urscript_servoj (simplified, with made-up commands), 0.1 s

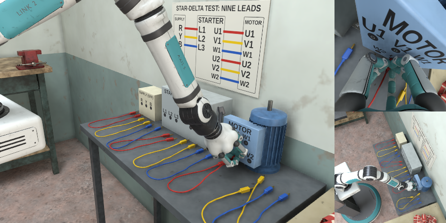R joints 31 50 103 -37 -18 132, 665 -308 54, 66 -17 -73, -47 -86 -21, 7, tips 0 -11 140, 6 -3 137, 6 7 139, -3 13 140, -11 -9 141. Torso joints 718. Base. Camera -56 -674 493, 69 63 -35, 68 -74 0
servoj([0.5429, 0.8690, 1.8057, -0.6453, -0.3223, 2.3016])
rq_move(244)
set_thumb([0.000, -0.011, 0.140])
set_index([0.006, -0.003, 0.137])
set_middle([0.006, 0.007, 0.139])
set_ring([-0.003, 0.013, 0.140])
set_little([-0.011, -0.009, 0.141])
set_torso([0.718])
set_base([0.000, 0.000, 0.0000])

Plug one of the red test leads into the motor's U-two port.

servoj([0.5447, 0.8659, 1.8114, -0.6508, -0.3214, 2.3034])
rq_move(245)
set_thumb([0.000, -0.012, 0.140])
set_index([0.007, -0.003, 0.137])
set_middle([0.006, 0.008, 0.139])
set_ring([-0.003, 0.014, 0.140])
set_little([-0.012, -0.009, 0.141])
set_base([0.000, 0.000, 0.0001])
